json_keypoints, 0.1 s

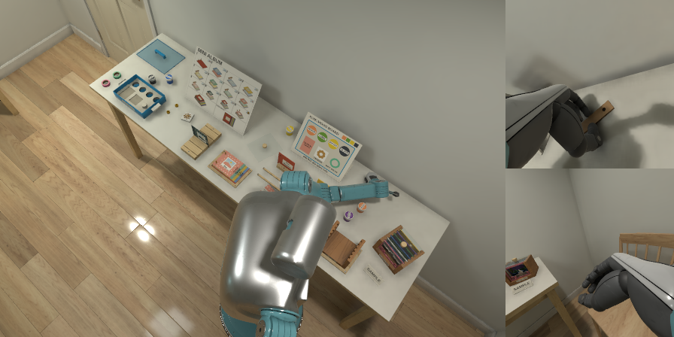R 380 -329 947, 0 82 -58, 100 0 0, 12, tips 15 33 125, 21 60 126, 5 60 125. L 421 541 795, 1 0 -100, 16 -99 0, 7, tips 18 -31 106, 18 -62 107, 7 -43 71. Base. Camera -9 -362 2438, -8 48 -87, 98 17 1
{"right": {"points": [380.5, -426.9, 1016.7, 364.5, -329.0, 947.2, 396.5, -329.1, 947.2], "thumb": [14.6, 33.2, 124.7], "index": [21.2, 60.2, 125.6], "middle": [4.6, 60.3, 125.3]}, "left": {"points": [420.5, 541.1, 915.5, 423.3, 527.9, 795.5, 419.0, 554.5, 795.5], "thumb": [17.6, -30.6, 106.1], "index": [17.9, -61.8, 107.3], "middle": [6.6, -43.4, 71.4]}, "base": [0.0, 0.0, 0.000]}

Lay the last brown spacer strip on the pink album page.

{"right": {"points": [380.4, -426.8, 1016.8, 364.3, -329.0, 947.3, 396.4, -329.0, 947.2], "thumb": [14.7, 33.3, 124.7], "index": [21.2, 60.4, 125.6], "middle": [4.6, 60.1, 125.2]}, "left": {"points": [420.5, 541.3, 914.7, 422.6, 531.4, 794.7, 419.4, 551.1, 794.7], "thumb": [17.6, -33.1, 105.0], "index": [18.0, -57.5, 106.2], "middle": [6.6, -43.4, 69.0]}}
